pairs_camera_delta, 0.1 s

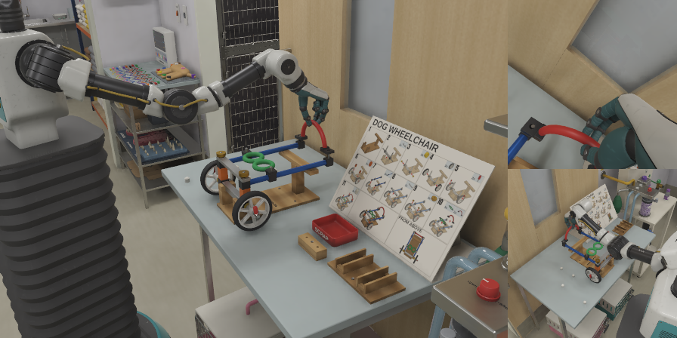R 182 -148 1484, 8 91 42, 89 -26 38, 8, tips 14 34 124, 23 58 125, 6 58 126, -10 43 56, -22 42 51. Base. Camera 734, -5 -91 -42

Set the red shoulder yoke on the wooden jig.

position x=+1 y=+0 z=+0 rotation rx=+0.0 ry=-0.5 rz=-0.1 grip=-8 thumb thumb_x=+1 thumb_y=+20 thumb_z=-7 index index_x=-2 index_y=-11 index_z=-4 middle middle_x=+0 middle_y=-10 middle_z=-5 ring ring_x=+0 ring_y=+0 ring_z=+0 little little_x=+1 little_y=-1 little_z=+1 | base forward=+0 left=+0 turn_left=+0.0
